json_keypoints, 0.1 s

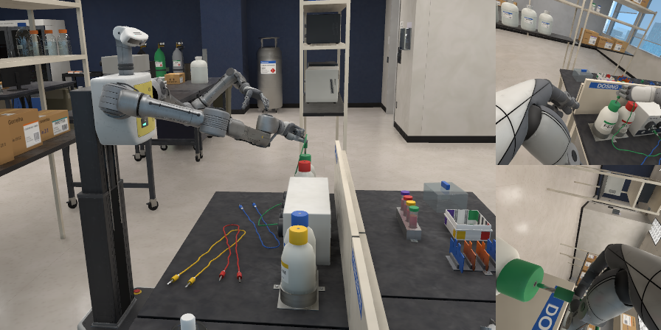R 808 209 295, 91 0 -43, 0 100 0, 0, tips 18 40 123, 19 59 124, 7 48 68, -11 46 60. L 524 552 406, 0 -77 -64, -100 0 0, 104, tips 9 10 133, 25 -112 135, 7 -113 135, -11 -113 131. Base. Camera 842 -1920 772, -14 95 -27, 99 14 -3
{"right": {"points": [699.3, 209.0, 346.3, 807.9, 199.3, 295.2, 807.8, 219.3, 295.2], "thumb": [17.9, 40.0, 122.6], "index": [19.1, 59.3, 124.0], "middle": [7.4, 48.3, 67.6], "ring": [-10.8, 46.4, 60.3]}, "left": {"points": [524.1, 643.7, 483.4, 462.5, 551.6, 406.3, 586.2, 551.8, 406.5], "thumb": [8.8, 9.9, 133.1], "index": [24.9, -112.4, 134.9], "middle": [6.5, -112.6, 135.3], "ring": [-11.4, -113.2, 131.3]}, "base": [0.0, 0.0, 0.000]}

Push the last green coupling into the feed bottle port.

{"right": {"points": [699.7, 208.4, 338.9, 808.3, 198.6, 287.9, 808.3, 218.6, 287.9], "thumb": [18.9, 47.0, 120.5], "index": [20.2, 52.8, 120.8], "middle": [7.4, 48.1, 67.6], "ring": [-10.8, 45.9, 60.2]}, "left": {"points": [523.9, 643.8, 483.5, 462.3, 551.7, 406.4, 586.0, 551.9, 406.6], "middle": [6.5, -112.5, 135.3]}, "base": [0.2, 0.0, 0.000]}
